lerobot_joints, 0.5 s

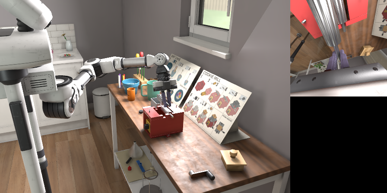R joints -60 98 80 98 63 85 -120, 741 10 202, -2 -39 -92, 99 -15 4, 11. Torso joints 675. Base. Camera 221 -988 716, 34 86 -39, 93 -38 -1
{"j1.pos": -60.3, "j2.pos": 97.7, "j3.pos": 80.2, "j4.pos": 97.8, "j5.pos": 62.5, "j6.pos": 85.1, "j7.pos": -120.5, "grip.pos": 10, "t1.pos": 674.7, "forward.pos": 0.0, "left.pos": 0.0, "turn_left.pos": 0.0}

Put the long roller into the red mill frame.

{"j1.pos": -60.5, "j2.pos": 98.1, "j3.pos": 83.7, "j4.pos": 100.1, "j5.pos": 65.1, "j6.pos": 81.9, "j7.pos": -128.1, "grip.pos": 0, "t1.pos": 674.8, "forward.pos": 0.0, "left.pos": 0.1, "turn_left.pos": 0.0}
